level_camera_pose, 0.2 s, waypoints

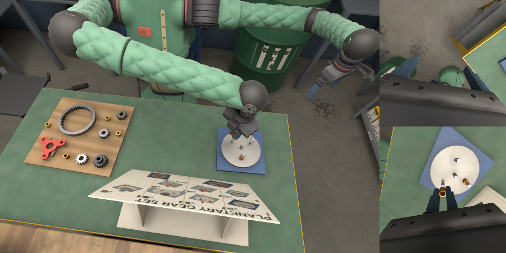R 170 651 351, 0 100 0, 62 0 -79, 16. L 521 617 531, 0 100 0, -88 0 -47, 110. Camera 746, 1 86 50, 100 -2 0
R543663338500600500562500421016 L630654383500600500412500453110

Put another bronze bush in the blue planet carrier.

R543665338500600500562500421000
